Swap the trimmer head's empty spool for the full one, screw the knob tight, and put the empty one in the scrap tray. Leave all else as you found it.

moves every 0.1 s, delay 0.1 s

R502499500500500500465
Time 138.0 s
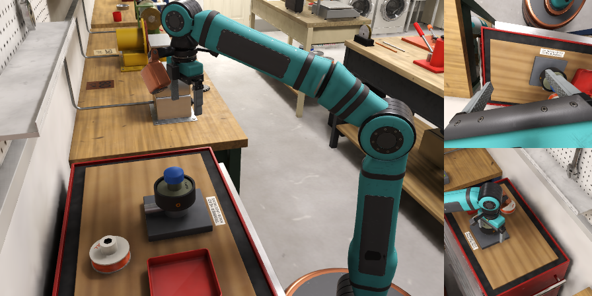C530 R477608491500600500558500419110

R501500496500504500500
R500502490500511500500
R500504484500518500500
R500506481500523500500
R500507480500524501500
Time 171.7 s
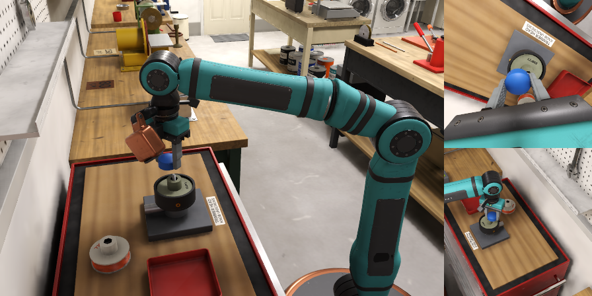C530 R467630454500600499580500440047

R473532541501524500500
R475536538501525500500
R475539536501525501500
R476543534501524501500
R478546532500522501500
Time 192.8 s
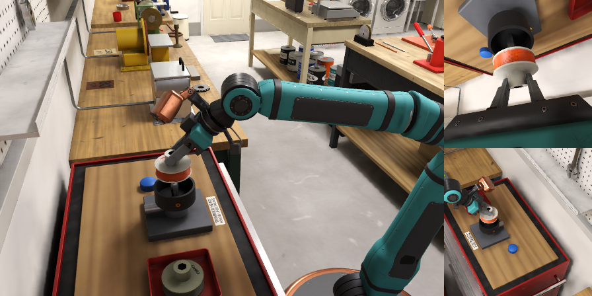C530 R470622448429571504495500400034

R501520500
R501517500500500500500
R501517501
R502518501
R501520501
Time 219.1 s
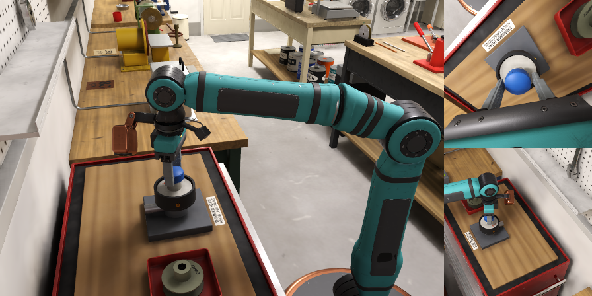C530 R472636448500600501493501400057

R501499500499428500500
R501498500499429500500
R501498499500429500500
R502498499500429500500
R502499499500429500500
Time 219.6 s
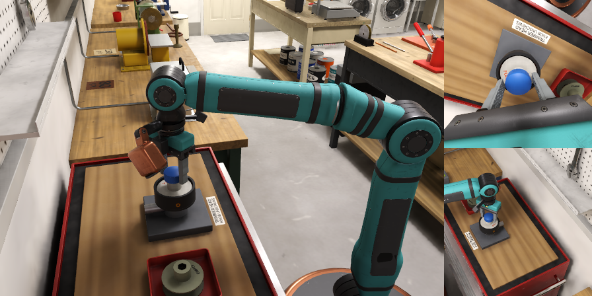C530 R472636448500600500577500436057

R502499500500429500500
R501499500500429500500
R501499500500429500500
R501499500500429500500
R502499500500429500500
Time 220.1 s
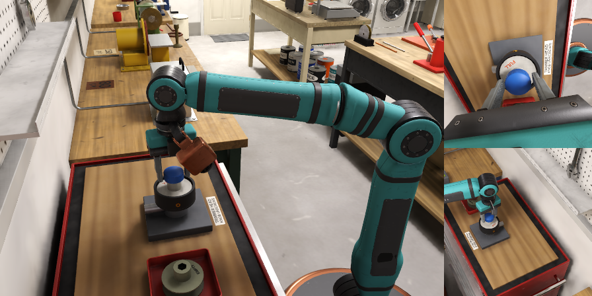C530 R472636448500600500590500544057

R502499500500432500500
R502498500501452500500
R501498500501478500460
R501498499501515500460
R501499499500544500460
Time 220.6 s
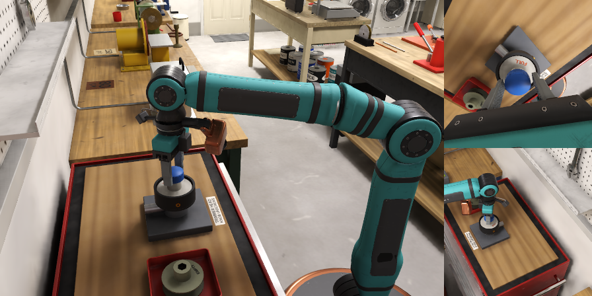C530 R472636448500600500529500596056

R502499500500563500490
R502499500500570500490
R502499500500572500490
R502499500500572500500
R501499500500571500500
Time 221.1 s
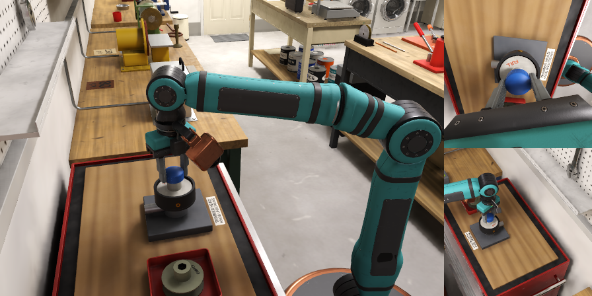C530 R472636448500600500584500555048

R501499499500571500500
R501499499500571500500
R501499499500572500500
R501499500500571500500
R501499500500571500500
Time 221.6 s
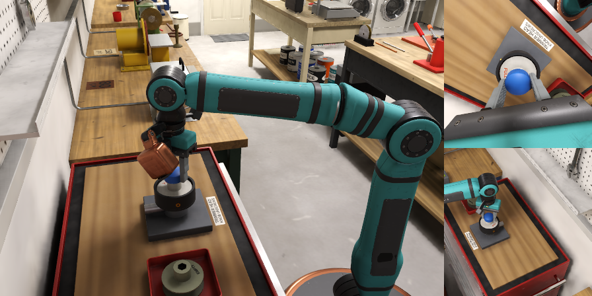C530 R472636448500600500589500455048

R501499500500571500500
R501499500500572500500
R501499500500572500500
R501499500500571500500
R501499500500571500500
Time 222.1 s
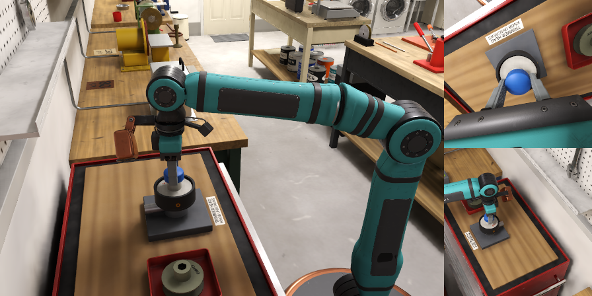C530 R472636448500600500495500400048

R501499500500571500500
R501499500500571500500
R501499500500571500500
R501499500500571500500
R501499500500572500500
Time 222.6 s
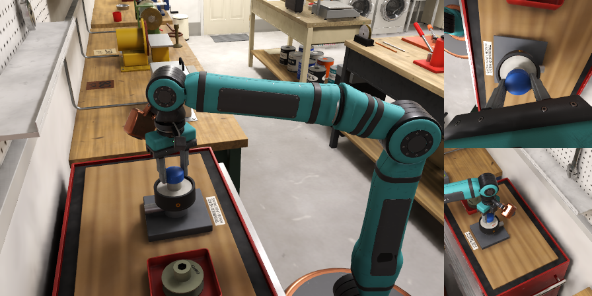C530 R472636448500600500417500444048

R501499500500572500500
R501499500500572500500
R501499500500571500500
R501499500500571500500
R502499500500571500500
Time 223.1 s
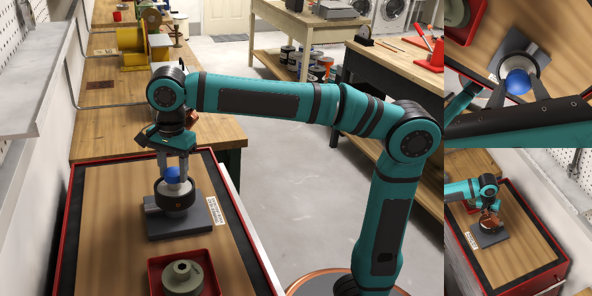C530 R472636448500600500415500553048

R502499500500567500500
R502499500500548500500
R502499500500526500500
hold
hold
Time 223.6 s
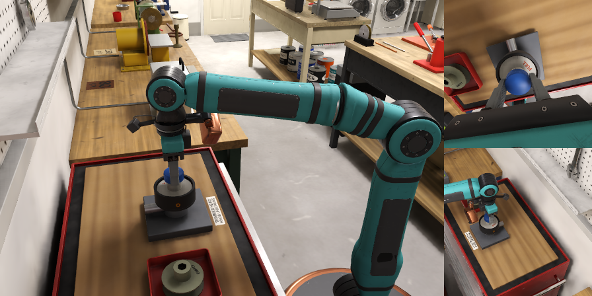C530 R472637448500600500480500598048

hold
R502499500500477500510
R502499500500453500500
R502499500500434500500
R502499500500429500500
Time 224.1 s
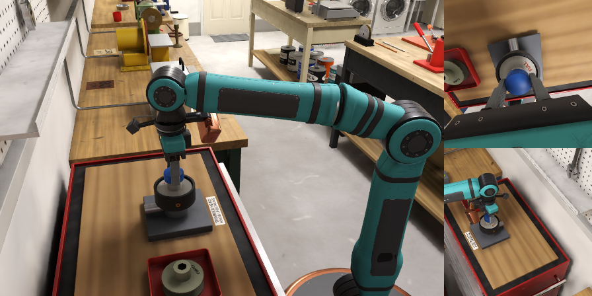C530 R472637448500600500464500593048

R502499500500428500500
R501499500500428500500
R501499500500429500500
R501499499500429501500
R502498499500429501500
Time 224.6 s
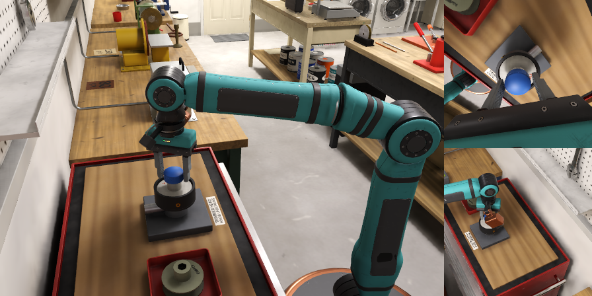C530 R472637448501600500401501516058

R502498499500429501500
R502498500500429500500
R501499500500429500500
R501499500500428500500
R501499500500428501500
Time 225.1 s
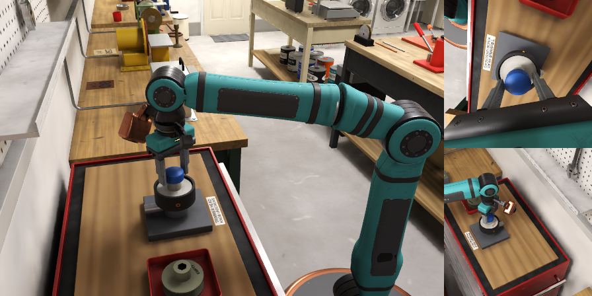C530 R472637448501600500436501423058

R502499500500429501500
R502499500499429500500
R502499500500429500500
R501499500500429500500
R501498500500429500500
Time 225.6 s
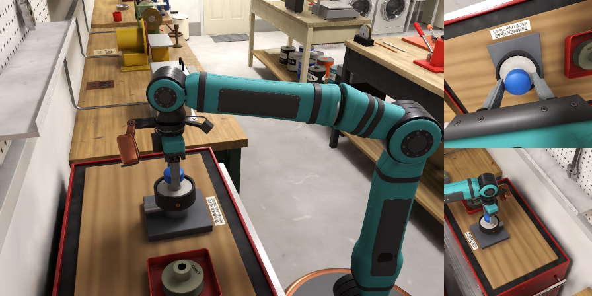C530 R472637448500600500535500406058

R502498500500429500500
R502498500500429499500
R502499500500429500500
R501499500500429500500
R501499500500429500500
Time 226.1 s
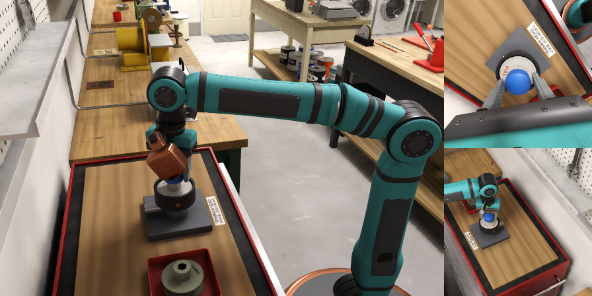C530 R472636448500600500598500483058

R501499499500429499500
R501499499500428499500
R501499499500428500500
R502498500500432500500
R502498500500452500500
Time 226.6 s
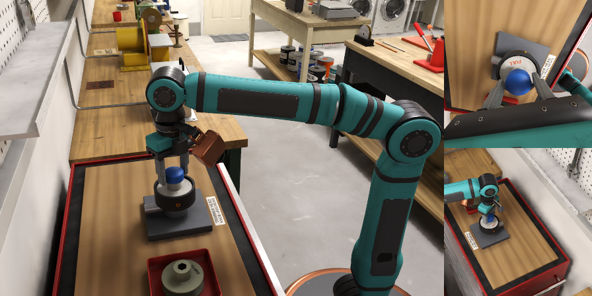C530 R472637448500600500564500577058

R502498500501477500460
R501499500501508500460
R502499500500531500460
R502499500500550500490
R502499500500562500490
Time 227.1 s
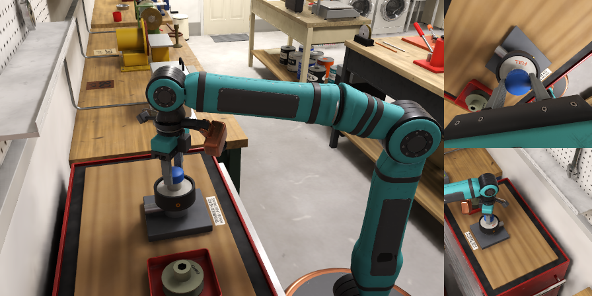C530 R472637448500600500540500592047

R502499499500568500490
R502499499500571500500
R502499499500571500500
R502499499500571500500
R501499499500571500500
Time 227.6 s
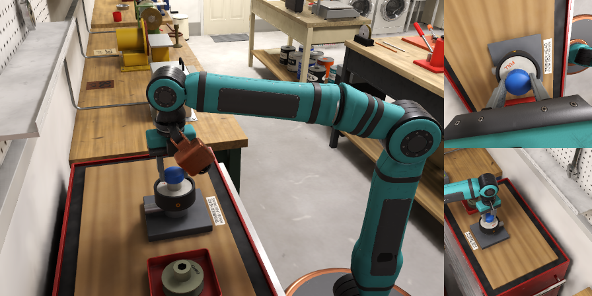C530 R472637448500600500598500519046

R501499499500571500500
R501499499500572500500
R501499499500572500500
R501499499500572500500
R501499499500571500500
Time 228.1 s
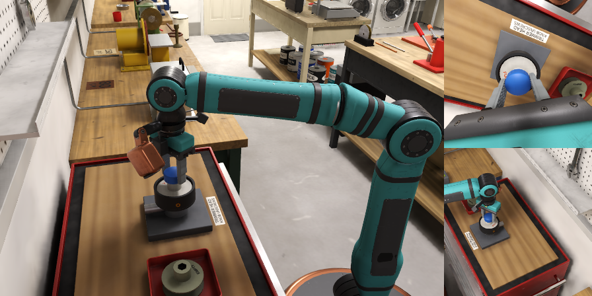C530 R472637448500600500566500425046

R501499500500571500500
R501499500500571500500
R501499500500571500500
R501499500500571500500
R501499500500571500500
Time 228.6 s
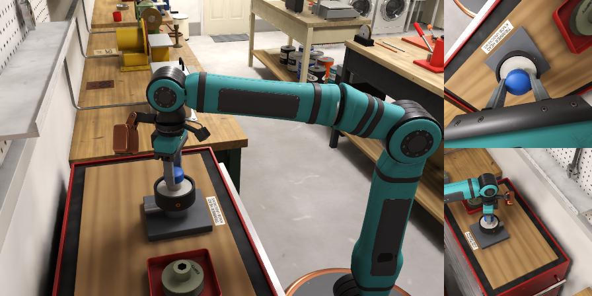C530 R472637448500600500468500405046

R501499500500570500500
R501499500500563500500
R501499500500555500500
R501499500501548500500
R501499500501545500500
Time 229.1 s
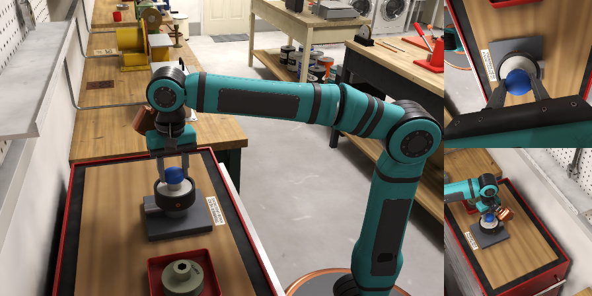C530 R472637448500600500404500472046

R501499500501545500500
R501499500500544500500
R501499500500533500500
R501499500500520500500
R501499500500510500500
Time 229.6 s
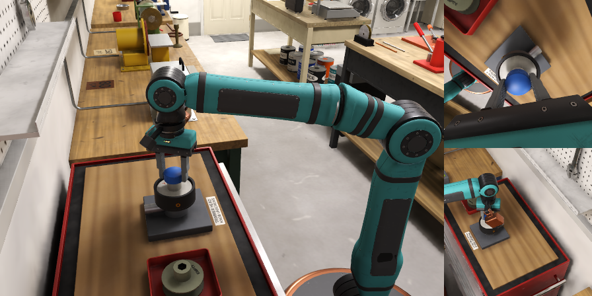C530 R472637448500600500404500529047

hold
hold
hold
R502499500500504500533
hold
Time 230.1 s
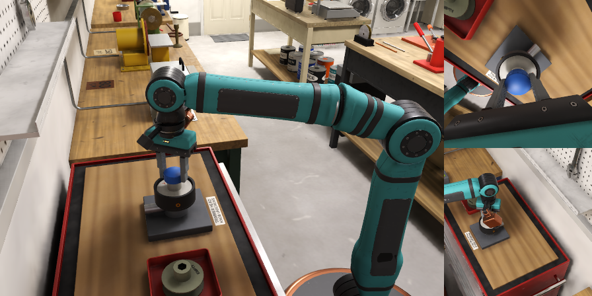C530 R472637448500600500406500534046

hold
hold
R501494500500499500500
R501488500500493500500
R501480500500487501500
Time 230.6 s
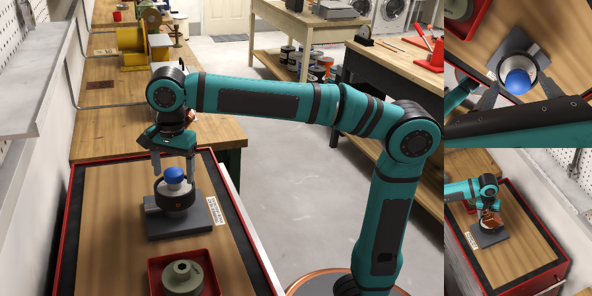C530 R472637448501600500407500536079

R502475499500482501500
R502471499500480500500
R502471499500478500500
R501470500500478500500
R501470500500478500500
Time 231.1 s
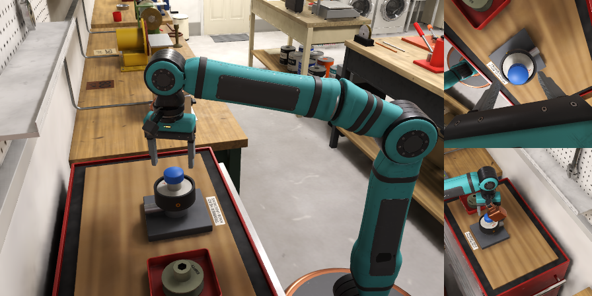C530 R472626448500600500400500510079

R502470500500478500500
R501471500500478500500
R502472500500479500500
R502474500500482500500
R502481500500487500500
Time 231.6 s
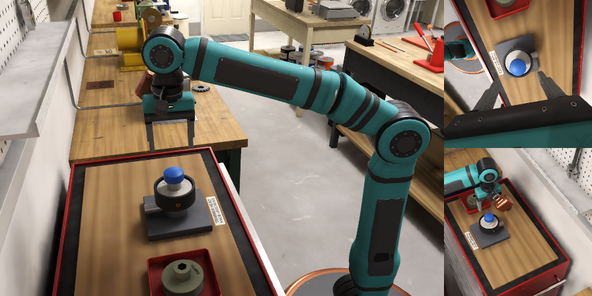C530 R472614448500600501403500478079

R502489500500492500500
hold
hold
R501499499
hold
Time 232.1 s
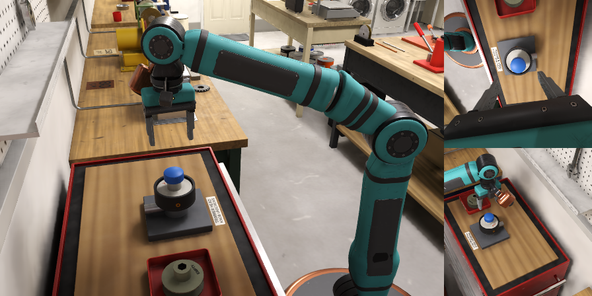C530 R472610448500600501405500468079

hold
hold
hold
hold
hold
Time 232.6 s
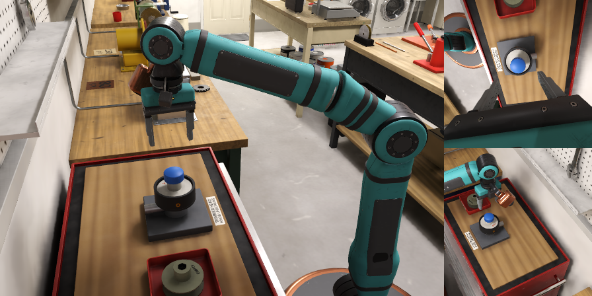C530 R472611448500600501405500468079

done
